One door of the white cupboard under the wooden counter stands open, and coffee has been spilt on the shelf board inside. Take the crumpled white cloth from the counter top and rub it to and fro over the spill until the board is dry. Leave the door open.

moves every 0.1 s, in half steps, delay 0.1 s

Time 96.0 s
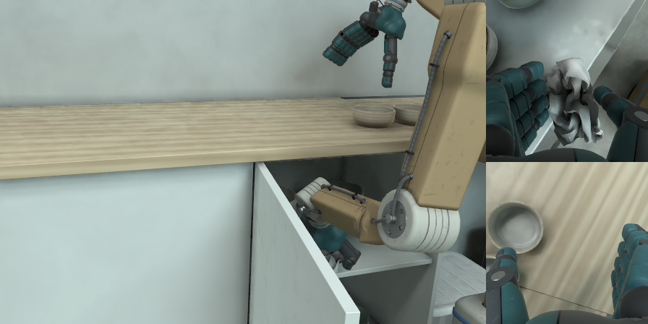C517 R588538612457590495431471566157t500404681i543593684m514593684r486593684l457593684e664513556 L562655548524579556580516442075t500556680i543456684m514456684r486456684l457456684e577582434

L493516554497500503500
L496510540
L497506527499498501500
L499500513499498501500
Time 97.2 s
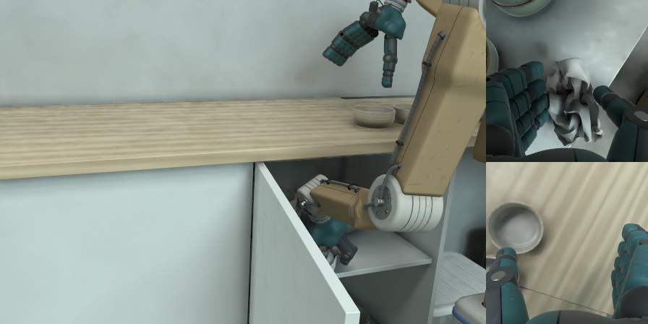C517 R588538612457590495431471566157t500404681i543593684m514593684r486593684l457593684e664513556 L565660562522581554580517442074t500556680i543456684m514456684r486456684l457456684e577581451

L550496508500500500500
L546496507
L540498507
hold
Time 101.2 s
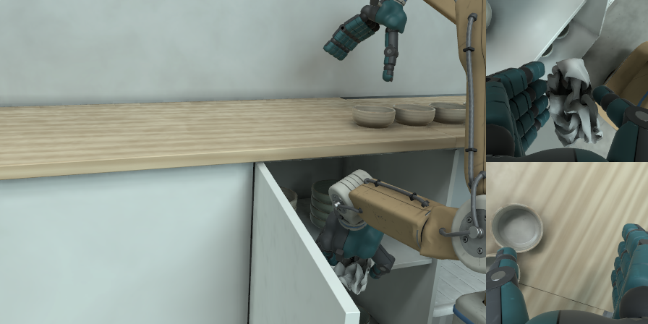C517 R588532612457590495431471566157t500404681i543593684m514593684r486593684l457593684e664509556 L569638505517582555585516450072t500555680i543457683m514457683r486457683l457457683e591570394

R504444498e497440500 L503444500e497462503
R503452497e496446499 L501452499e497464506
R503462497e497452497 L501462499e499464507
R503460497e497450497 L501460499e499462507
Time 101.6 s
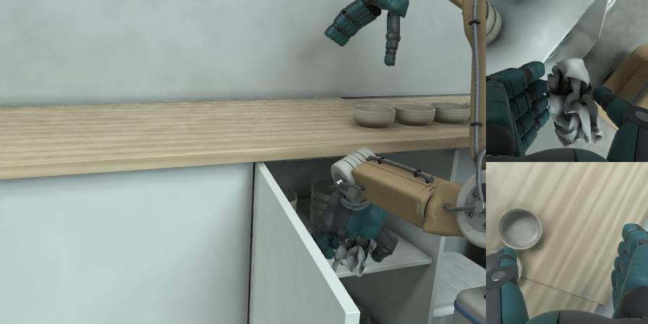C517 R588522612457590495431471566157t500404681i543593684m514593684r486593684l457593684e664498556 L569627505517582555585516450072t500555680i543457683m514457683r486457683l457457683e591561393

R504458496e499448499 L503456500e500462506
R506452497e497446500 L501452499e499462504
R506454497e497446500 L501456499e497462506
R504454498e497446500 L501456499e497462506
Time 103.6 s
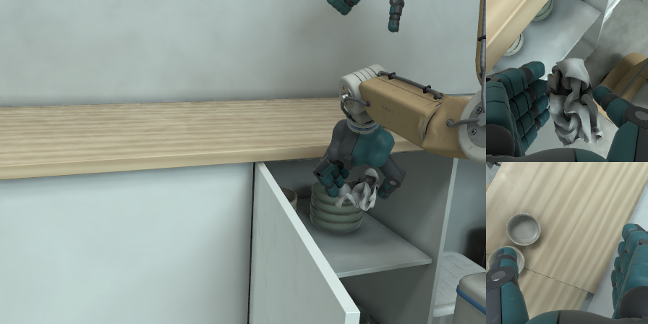C517 R588500612457590495431471566157t500404681i543593684m514593684r486593684l457593684e664473555 L568587504515583553586516451072t500555680i543457683m514457683r486457683l457457683e586534390

L493394507496502502500
L489398520496500502500
L486406539493500502500
L481414556493500502500
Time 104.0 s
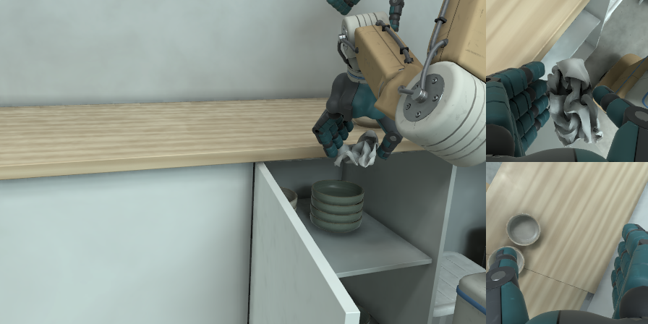C517 R588500612457590495431471566157t500404681i543593684m514593684r486593684l457593684e664473555 L566566507514585550586515451072t500555680i543457683m514457683r486457683l457457683e567530392

L467426565496498502500
L451438564496496502500
L432456555497490500500
L418470547500484500500
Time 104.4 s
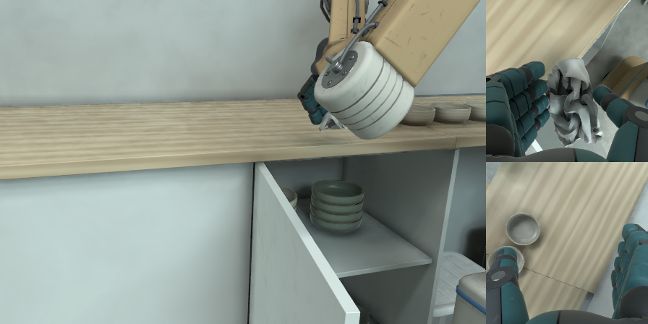C517 R588500612457590495431471566157t500404681i543593684m514593684r486593684l457593684e665473555 L557551521512587547587514453072t500555680i543457683m514457683r486457683l457457683e545527411

L411480540501482501500
L408484537503482503500
L408488537503480503500
L408490537503478503500
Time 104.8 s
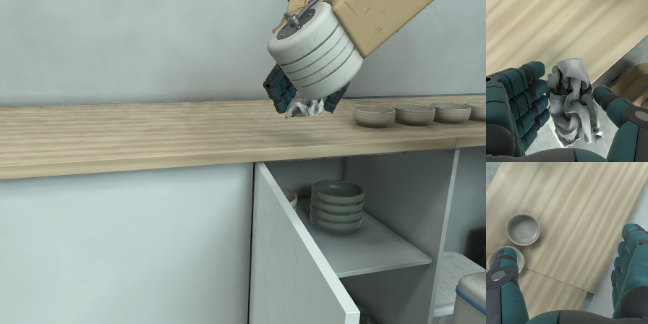C517 R588500612457590495431471566157t500404681i543593684m514593684r486593684l457593684e665473555 L537548530506587548593514465072t500555680i543457683m514457683r486457683l457457683e530515418

L408494537501476501500
L408496534501474501500
L408498534503472503500
L406498533503470503500
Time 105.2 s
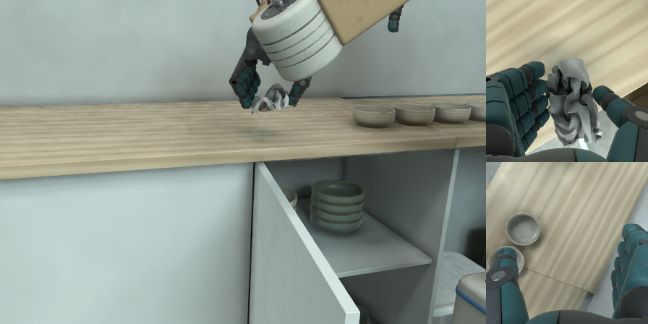C517 R588500612457590495431471566157t500404681i543593684m514593684r486593684l457593684e665473555 L516547538497587549597513482072t500555680i543457683m514457683r486457683l457457683e524510424

L406500533503470503500
L408500534503470503500
L408502534502470504500
L408502534502472504500
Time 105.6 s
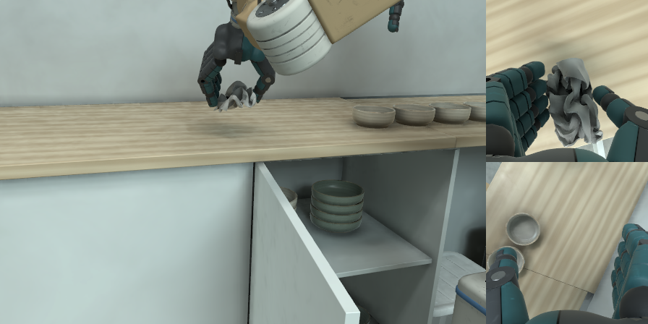C517 R588500612457590495431471566157t500404681i543593684m514593684r486593684l457593684e665474555 L495548546487587548599513503072t500555680i543457683m514457683r486457683l457457683e523509433

L408500534503472503500
L408500534503470503500
L411502534502470504500
L412504535502472504500
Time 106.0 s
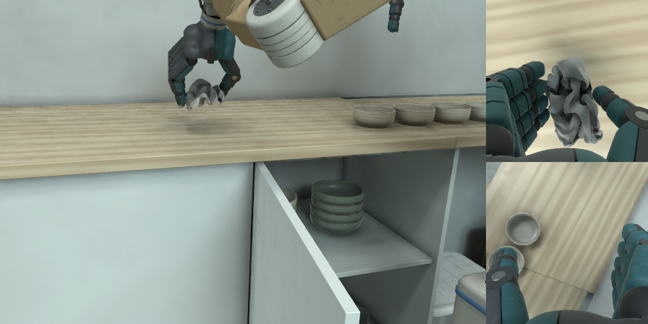C517 R588500612457590495431471566157t500404681i543593684m514593684r486593684l457593684e665474555 L474548553477586545596513524072t500555680i543457683m514457683r486457683l457457683e522507446

L416518537500474503500
L425534536500478503500
L450544530502486504500
L477544519
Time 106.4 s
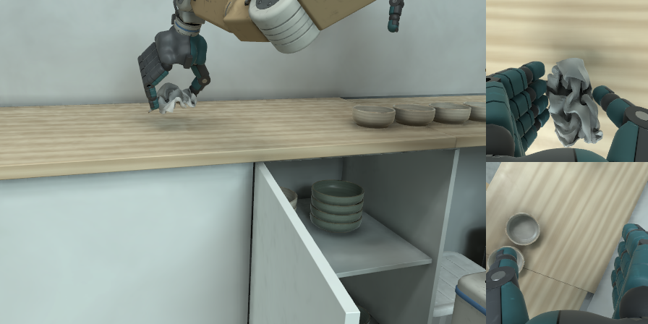C517 R588500612457590495431471566157t500404681i543593684m514593684r486593684l457593684e665474555 L455554562470586541590513541072t500555680i543457683m514457683r486457683l457457683e523503464

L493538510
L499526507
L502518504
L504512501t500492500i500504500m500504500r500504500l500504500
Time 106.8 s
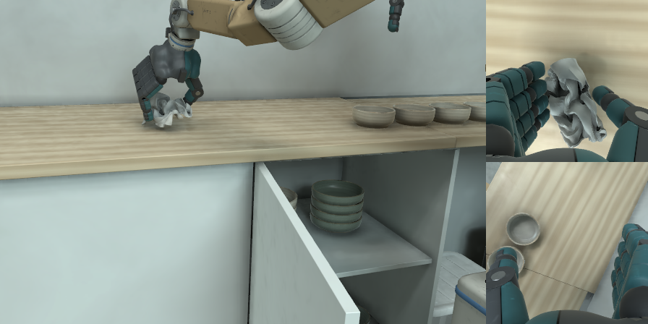C517 R588500612457590495431471566157t500404681i543593684m514593684r486593684l457593684e665474555 L452561565468586541590514542070t500554680i543458683m514458683r486458683l457458683e526502471

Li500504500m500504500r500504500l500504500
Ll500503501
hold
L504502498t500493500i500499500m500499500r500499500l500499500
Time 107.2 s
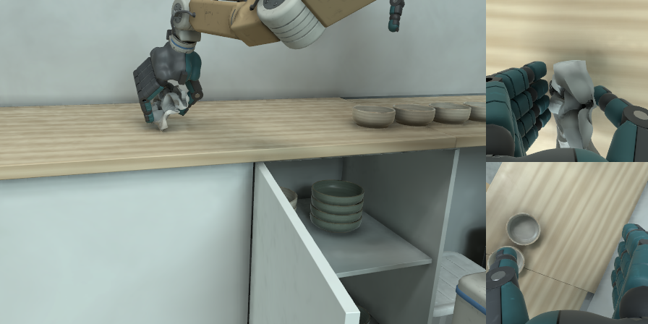C517 R588500612457590495431471566157t500404681i543593684m514593684r486593684l457593684e665474555 L452563565467586540590515542064t500550680i543460683m514460683r486460683l457460683e527502473

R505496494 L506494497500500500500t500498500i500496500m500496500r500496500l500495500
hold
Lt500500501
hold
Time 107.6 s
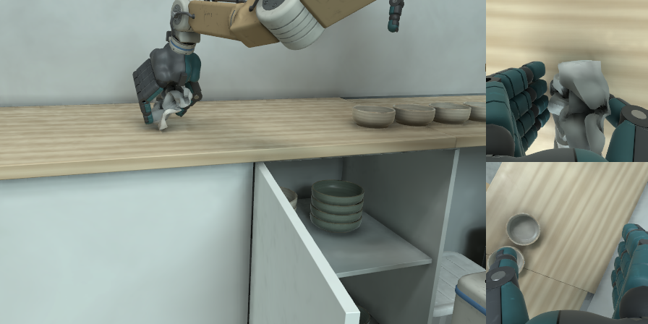C517 R588500612457590495431471566157t500404681i543593684m514593684r486593684l457593684e665474555 L452563565467586540590515542064t500547680i543457683m514457683r486457683l457457683e527502473

L506494497t500501501i500498500m500498500r500498500l500498500
Lt500507500i500493500m500493500r500493500l500492500
R505496494 Lt500515500i500488500m500488500r500488500l500485500
Lt500522499i500484500m500484500r500484500l500481500
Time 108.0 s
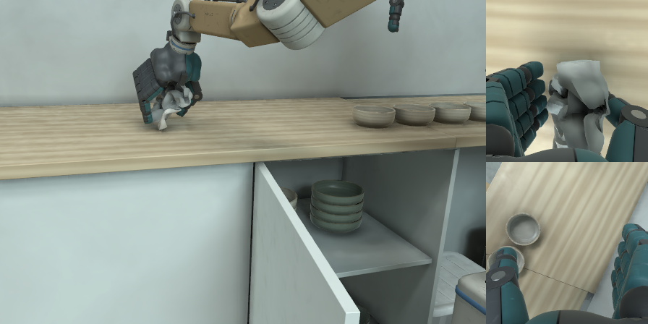C517 R588500612457590495431471566157t500404681i543593684m514593684r486593684l457593684e665474555 L452563565467586540590515542071t500550680i543453683m514453683r486453683l457453683e527502473

Lt500528498i500482500m500482500r500482500l500481500
Lt500526498i500482500m500482500r500482500l500481500
Lt500519499i500483500m500483500r500483500l500483500
L504494496t500515500i500486500m500486500r500486500l500482500
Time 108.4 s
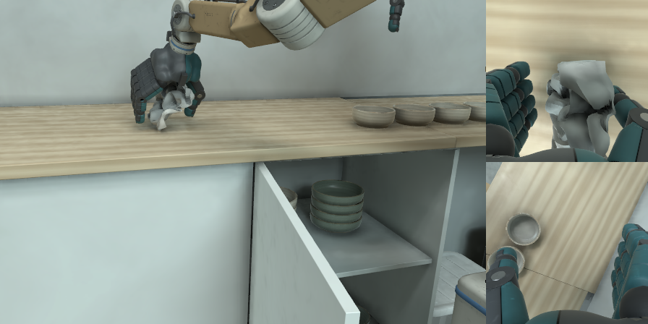C517 R588500612457590495431471566157t500404681i543593684m514593684r486593684l457593684e665474555 L452563565467586540590515542118t500576680i543432684m514432684r486432684l457432684e527502473

Lt500512501i500481500m500481500r500481500l500486501
Lt500514501i500483500m500483500r500483500l500488501
Lt500511501
Lt500506501i500493500m500493500r500493500l500493500
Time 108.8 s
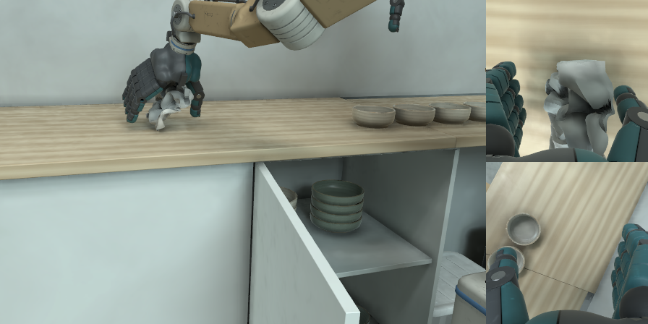C517 R588500612457590495431471566157t500404681i543593684m514593684r486593684l457593684e665474555 L452563565467586540590515542155t500592680i543411684m514411684r486411684l457411684e527502473

Lt500503500
hold
hold
hold
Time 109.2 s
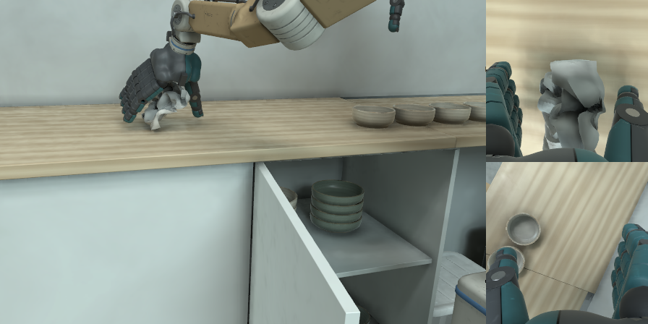C517 R588500612457590495431471566157t500404681i543593684m514593684r486593684l457593684e665474555 L452563565467586540590515542156t500597680i543406684m514406684r486406684l457406684e527502473

L507480493
L511464488
L515446484
L516436480
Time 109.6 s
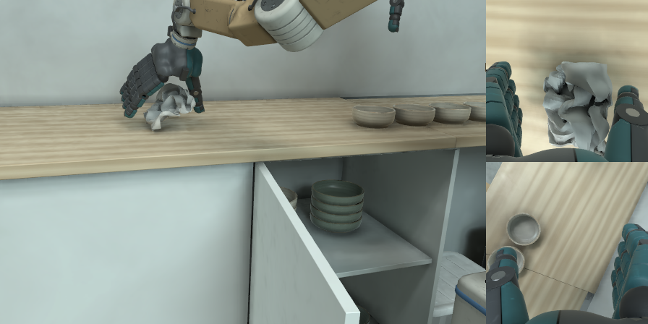C517 R588500612457590495431471566157t500404681i543593684m514593684r486593684l457593684e665474555 L453558564467586540590515542156t500597680i543406684m514406684r486406684l457406684e526503470

L520426475
L524424468499500499500
L530424462
L535428456498500496500
